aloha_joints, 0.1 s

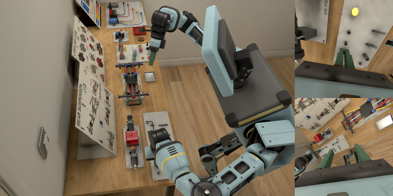R joints 148 63 -80 111 -67 99 -108, 451 -285 304, 21 21 -95, -28 -92 -27, 66. L joints 120 35 -95 109 -93 85 -15, 478 136 26, 0 0 -100, -100 -1 0, 6. Torso joints 347. Base. Camera 603 755 1147, -8 -68 -73, -99 12 0
[2.093, 0.617, -1.655, 1.901, -1.625, 1.486, -0.269, 0.05, 2.575, 1.100, -1.389, 1.935, -1.178, 1.730, -1.881, 0.60, 0.347, 0.000, 0.000, 0.000]

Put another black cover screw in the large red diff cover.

[2.100, 0.618, -1.649, 1.903, -1.616, 1.494, -0.269, 0.00, 2.575, 1.100, -1.389, 1.935, -1.178, 1.730, -1.881, 0.60, 0.347, 0.000, 0.000, 0.000]
